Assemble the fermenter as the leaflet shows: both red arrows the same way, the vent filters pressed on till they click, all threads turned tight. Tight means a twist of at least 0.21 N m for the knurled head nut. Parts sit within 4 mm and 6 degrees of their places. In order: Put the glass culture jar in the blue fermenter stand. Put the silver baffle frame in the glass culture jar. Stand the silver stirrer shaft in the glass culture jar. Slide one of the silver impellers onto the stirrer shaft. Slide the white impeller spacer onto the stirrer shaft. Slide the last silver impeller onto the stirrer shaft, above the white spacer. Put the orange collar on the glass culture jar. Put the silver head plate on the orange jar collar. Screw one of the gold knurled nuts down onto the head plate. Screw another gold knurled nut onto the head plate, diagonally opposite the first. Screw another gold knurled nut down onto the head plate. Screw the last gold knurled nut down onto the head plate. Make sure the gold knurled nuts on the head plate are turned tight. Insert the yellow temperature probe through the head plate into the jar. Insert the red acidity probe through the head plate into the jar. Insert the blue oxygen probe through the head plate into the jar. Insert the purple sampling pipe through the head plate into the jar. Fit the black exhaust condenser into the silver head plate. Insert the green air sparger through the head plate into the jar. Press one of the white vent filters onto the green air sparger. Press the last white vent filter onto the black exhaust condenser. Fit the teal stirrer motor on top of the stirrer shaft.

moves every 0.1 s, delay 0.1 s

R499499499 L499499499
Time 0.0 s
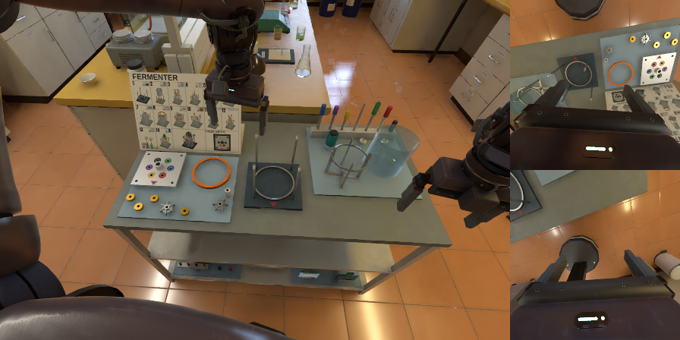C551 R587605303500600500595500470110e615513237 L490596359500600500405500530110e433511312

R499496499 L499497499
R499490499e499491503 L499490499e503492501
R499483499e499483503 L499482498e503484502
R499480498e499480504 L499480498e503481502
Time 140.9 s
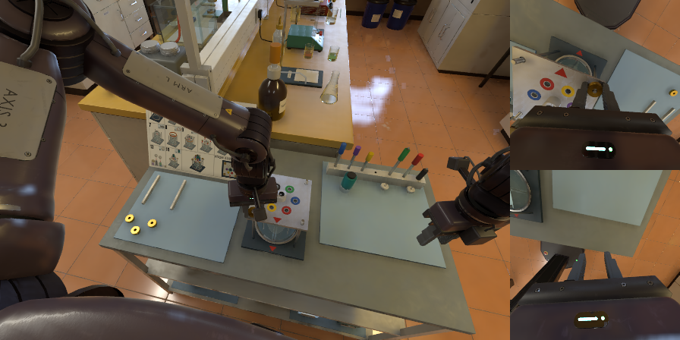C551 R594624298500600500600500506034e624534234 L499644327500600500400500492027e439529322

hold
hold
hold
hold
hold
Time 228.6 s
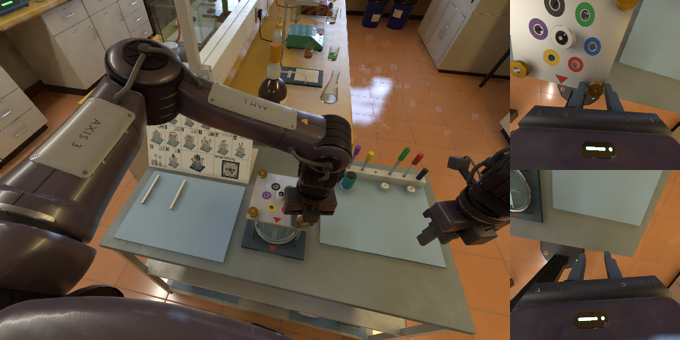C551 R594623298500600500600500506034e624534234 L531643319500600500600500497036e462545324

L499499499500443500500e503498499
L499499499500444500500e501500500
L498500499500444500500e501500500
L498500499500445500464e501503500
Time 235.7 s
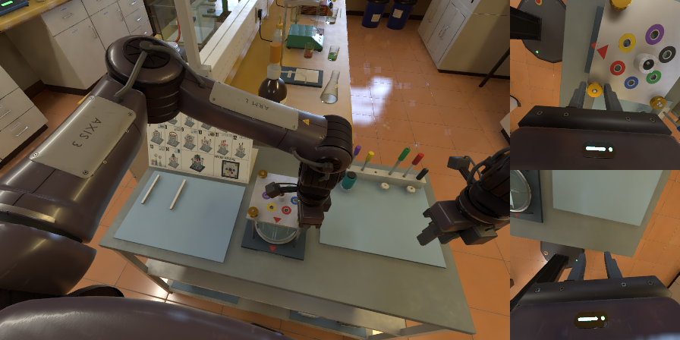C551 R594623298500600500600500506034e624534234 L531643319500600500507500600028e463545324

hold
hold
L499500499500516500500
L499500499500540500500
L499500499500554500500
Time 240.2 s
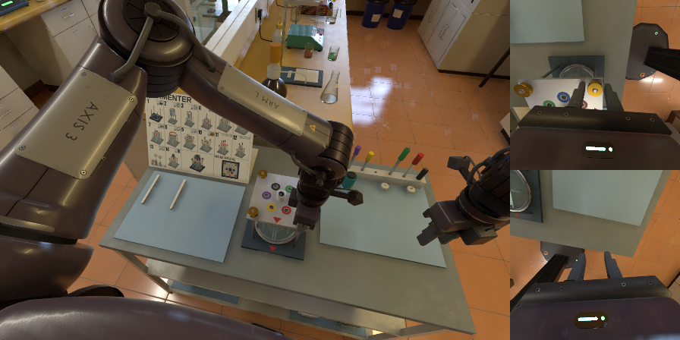C551 R594623298500600500600500506034e624534234 L531643319500600500478500402036e468533320

L498500499500442500500e495516505
L499499499501442500500
L499499499501442500500
L499500499500442500500
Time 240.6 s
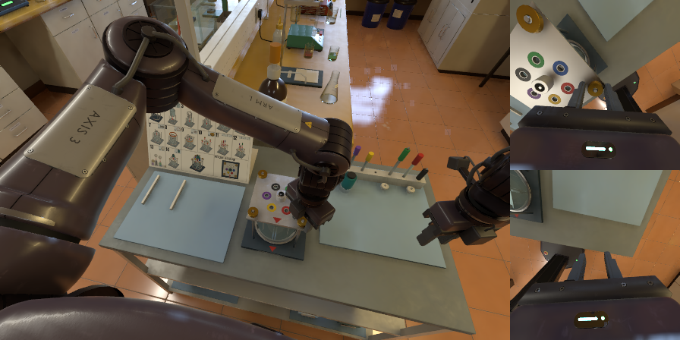C551 R594624298500600500600500506034e624534234 L531644319500600500562500422036e465540323

L499500499500442500500e498514502
L499499500500442500500e501504500
L499499500500442499500e500503500
L499499499501442500500e501501500
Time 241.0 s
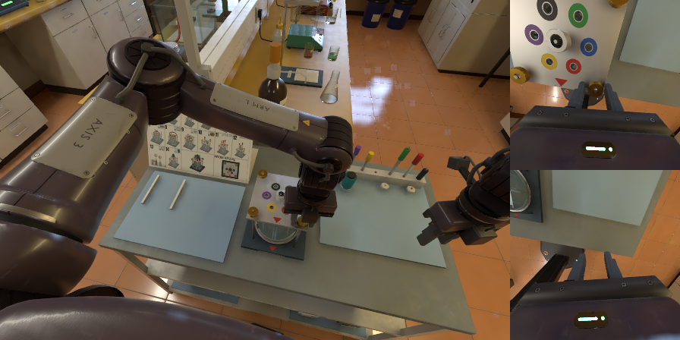C551 R594623298500600500600500506034e624534234 L531643319499600500600501500036e463545324

L498499498500442500500e501502500
L499499499500443500500e501500500
L499500499500442500500e504499499
L499500499500442500464e501500500
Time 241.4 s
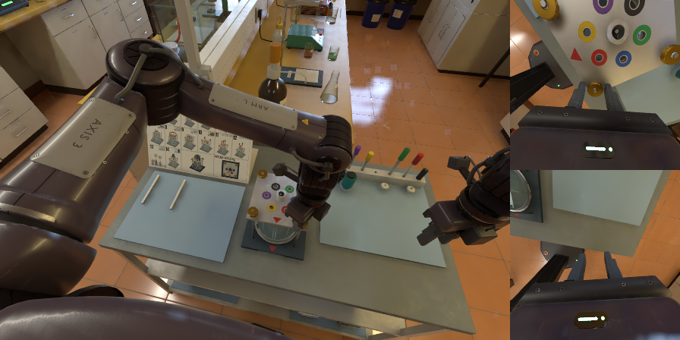C551 R594623298500600500600500506034e624534234 L531643319500600500571500570036e462546324

L498499499500457500500
L498499499500481500500
hold
hold
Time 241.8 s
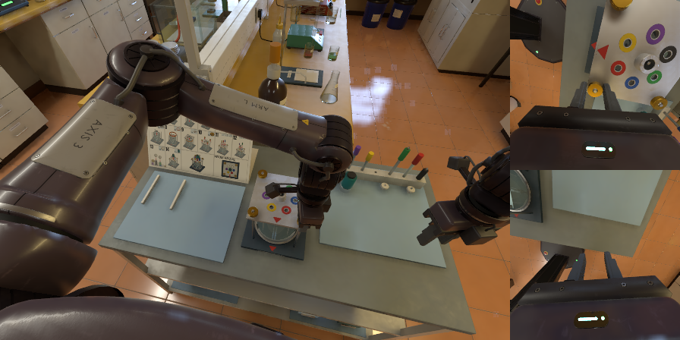C551 R594623298500600500600500506034e624534234 L531643319500600500507500600027e462546324

hold
hold
L499500499500516500500
L499500499500540500500
L499500499500554500500e506484497
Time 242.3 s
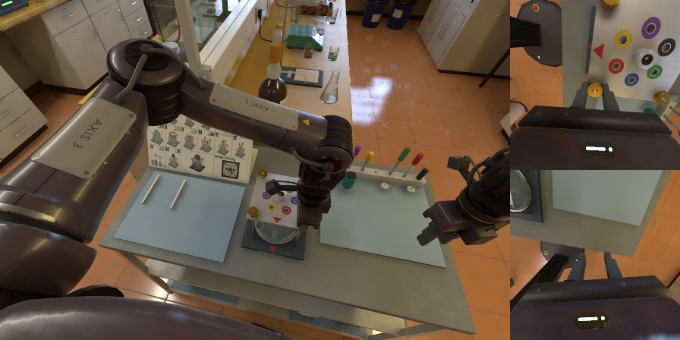C551 R594623298500600500600500506034e624534234 L531643319500600500516500599026e463546324

L499500499500557500500
L499500499500558500500
L498500499500558500500e508484495
L498500499500558500500
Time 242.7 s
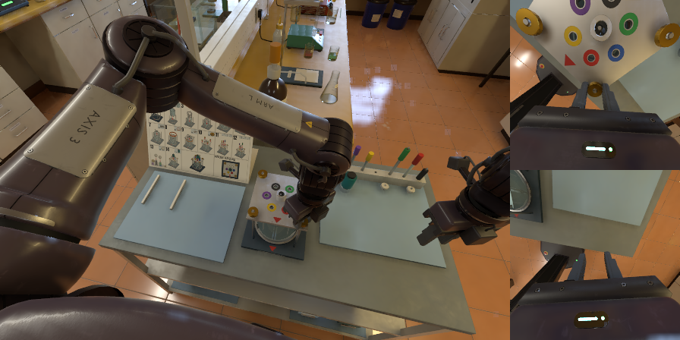C551 R594624298500600500600500506034e624534234 L531643319500600500591500542026e465539322

L498500499500558500500
L498500498500558500500e510483492
L498500498500558500500
L498500498500558500500
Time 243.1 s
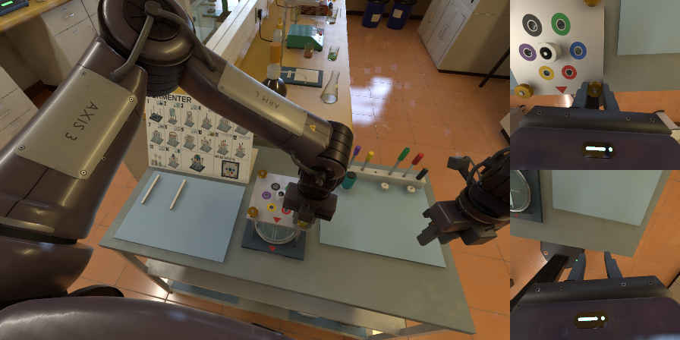C551 R594623298500600500600500506034e624534234 L531643319500600500590500456026e469531319

L497500499500558500500
L497500499500558500500
L497500499500558500500e509491493
L497500499500558500500e504498498
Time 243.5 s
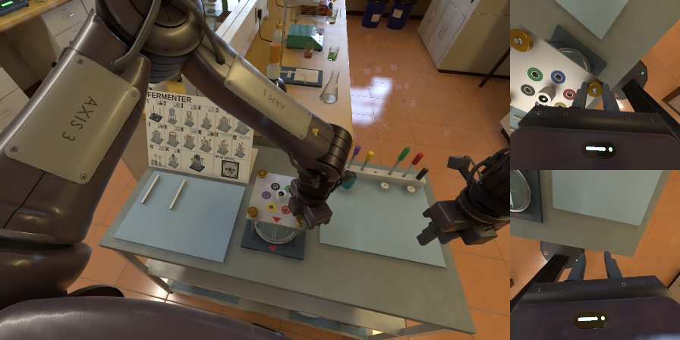C551 R594623298500600500600500506034e624534234 L531643319500600500522500402026e472524316

L497500499500559500500e502501500
L497500499500559500500e502500499
L497500500500559500500e502501499
L499500499500560500500e502502500
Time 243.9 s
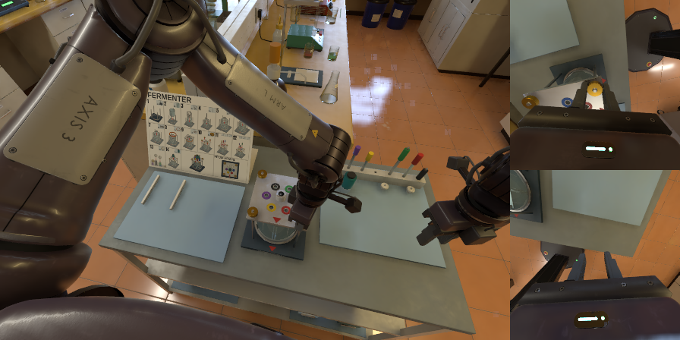C551 R594624298500600500600500506034e624533234 L530643319500600500438500421027e473523315

L499500498500560500500
L499500498500559500500
L498500498500559500500
L498499498500544500500
